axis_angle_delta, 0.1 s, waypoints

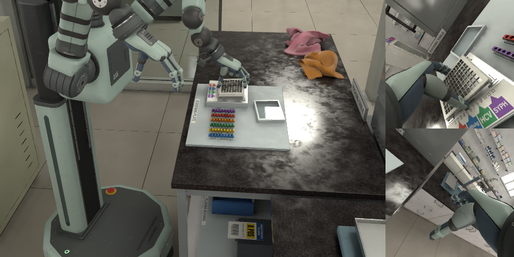R 426 -395 348, 0 0 -100, 100 0 0, 81, tips 13 -10 103, 18 89 104, 3 90 105, -11 90 102. L 456 189 56, 6 4 -100, -97 -22 -7, 79, tips 12 8 104, 20 -82 105, 6 -83 105, -8 -35 50. Base. Camera 781 -1226 797, -27 80 -54, 95 31 -1

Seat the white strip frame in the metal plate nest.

left position: 0.3 -0.2 -0.4; rotation: 0.92 -0.16 0.36 2.2; gripper: 6.4; thumb: 0.0 -0.7 0.1; index: 0.0 0.5 0.1; middle: 0.0 0.1 0.0; ring: 0.0 0.0 0.0
base: 0.0 0.0 0.0
